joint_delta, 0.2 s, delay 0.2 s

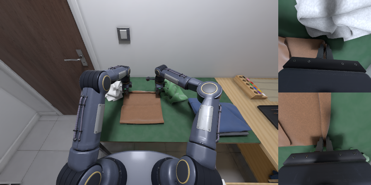R joints 15 67 48 63 -65 79 -55, 615 -151 817, 0 0 -100, 100 -1 0, 9. L joints -19 61 -16 61 -7 62 103, 613 100 817, 0 0 -100, 100 -1 0, 7. Torso joints 451. Base. Head 0 49. Camera 53 0 1462, 66 0 -75, 0 -100 0

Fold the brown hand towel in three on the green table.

R509453516547516514520496 L480453495535497512506501 B500500500
